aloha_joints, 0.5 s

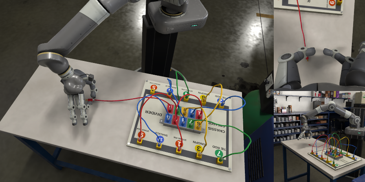R joints 47 57 -25 70 16 93 -83, 457 -498 117, 23 37 -90, 89 -45 4, 22, tips 0 -24 158, 30 124 157, 0 22 160, -30 124 157. Torso joints 810. Base. Camera 986 -405 919, -55 12 -83, 22 98 0
[0.815, 0.987, -0.443, 1.216, 0.282, 1.621, -1.452, 0.15, 0.000, -0.024, 0.158, 0.030, 0.124, 0.157, 0.000, 0.022, 0.160, -0.030, 0.124, 0.157, 0.810, 0.000, 0.000, 0.000]

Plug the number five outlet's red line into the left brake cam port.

[0.598, 0.878, -0.594, 1.598, 0.420, 0.981, -1.369, 0.15, 0.000, -0.024, 0.157, 0.030, 0.124, 0.157, 0.000, 0.022, 0.160, -0.030, 0.124, 0.157, 0.811, 0.000, 0.000, 0.000]
